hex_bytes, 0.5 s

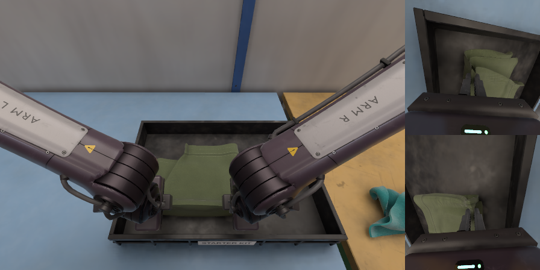R 90 520 208, 0 95 32, 2 32 -95, 8. L -113 520 207, 0 95 32, -1 -32 95, 8. Base. Head 0 49. Camera 578, 0 75 66, 100 0 0

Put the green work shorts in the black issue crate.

8018778518317FF802F5780278584C7B47F87FDEE1800800800800800
